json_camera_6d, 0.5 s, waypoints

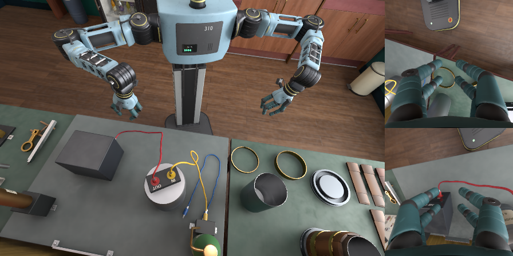R -277 -67 739, -23 44 87, 92 38 5, 34, tips 18 -25 131, 19 26 131, -19 25 131, -19 -25 131. L 359 -87 828, -32 49 81, 95 11 31, 24, tips 18 20 131, 19 -20 131, -19 -20 131, -19 20 131. Base. Camera 846, 4 -53 -85
{"right": {"position": [-0.277, -0.067, 0.739], "rotation": [0.309, -0.811, 0.496, 0.922, 0.384, 0.054], "gripper": 0.034, "thumb": [0.018, -0.025, 0.131], "index": [0.019, 0.026, 0.131], "middle": [-0.019, 0.025, 0.131], "ring": [-0.019, -0.025, 0.131]}, "left": {"position": [0.359, -0.087, 0.828], "rotation": [-0.060, -0.864, 0.499, 0.945, 0.111, 0.307], "gripper": 0.024, "thumb": [0.018, 0.020, 0.131], "index": [0.019, -0.020, 0.131], "middle": [-0.019, -0.020, 0.131], "ring": [-0.019, 0.020, 0.131]}, "base": [0.000, 0.000, 0.000]}

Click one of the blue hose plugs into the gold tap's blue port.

{"right": {"position": [-0.196, -0.076, 0.696], "rotation": [0.375, -0.776, 0.508, 0.926, 0.342, -0.161], "gripper": 0.034, "thumb": [0.018, -0.025, 0.131], "index": [0.019, 0.026, 0.130], "middle": [-0.019, 0.026, 0.131], "ring": [-0.019, -0.026, 0.131]}, "left": {"position": [0.238, -0.001, 0.821], "rotation": [0.164, -0.839, 0.519, 0.965, 0.245, 0.090], "gripper": 0.024, "thumb": [0.018, 0.020, 0.131], "index": [0.019, -0.020, 0.131], "middle": [-0.019, -0.020, 0.131], "ring": [-0.019, 0.020, 0.131]}, "base": [0.000, 0.000, 0.000]}
